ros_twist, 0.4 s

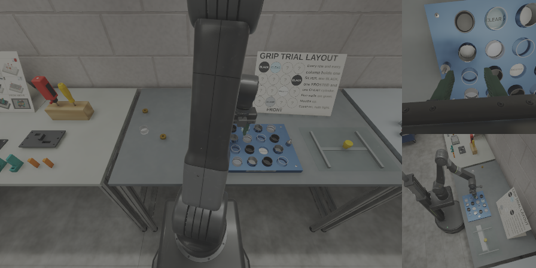R 422 -152 97, 0 0 -100, 0 -100 0, 52. Base. Head 0 49. Camera -91 -1 670, 66 0 -75, 0 -100 0

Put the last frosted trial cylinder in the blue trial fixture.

twist: {linear: {x: 0.048, y: 0.233, z: 0.001}, angular: {x: 0.00, y: 0.00, z: 0.00}}
gripper: {position: 0.052}
cmd_vel: {linear: {x: 0.000, y: 0.000}, angular: {z: 0.000}}
head: {pan: 0.00, tilt: 0.00}
